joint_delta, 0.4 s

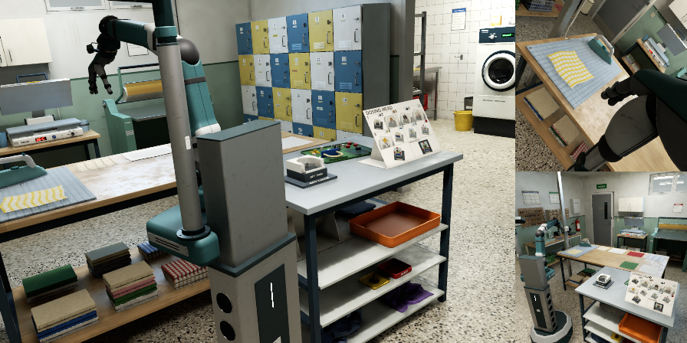R joints -1 2 77 64 1, 564 24 499, 0 1 -100, 100 0 0, 96, tips 15 -12 123, 21 106 124, 4 106 125. Torso joints 641. Base. Camera -888 797 624, 65 -70 -29, -75 -66 -8

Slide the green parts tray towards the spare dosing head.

R502499501500499500 B613486353
